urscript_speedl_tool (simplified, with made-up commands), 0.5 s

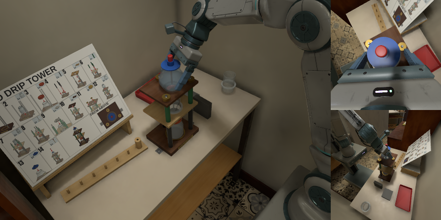R -17 538 693, -50 84 -21, -39 0 92, 104. Camera 844, -5 70 71, 100 7 0

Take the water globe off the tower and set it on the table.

speedl(in_tool([0.000, 0.000, 0.000, 0.00, 0.00, 0.00]), a=5)
rq_move(42)
